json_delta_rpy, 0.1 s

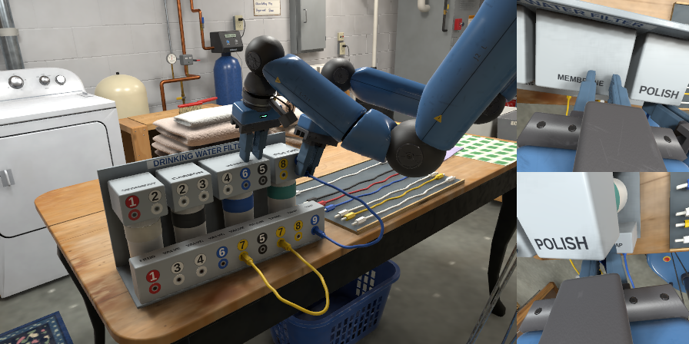R 522 192 171, 20 30 -93, -26 -90 -35, 14. L 593 292 226, 33 -10 -94, -28 -96 0, 22. Base. Camera -12 909 485, 65 -68 -33, -74 -67 -5

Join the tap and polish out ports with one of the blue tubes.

{"right": {"position": {"x": 2.4, "y": -0.7, "z": 0.0}, "grip": 0.31}, "left": {"position": {"x": -0.9, "y": 0.6, "z": 8.0}}, "base": {"forward": -0.5, "left": -0.1, "turn_left": 0.0}}
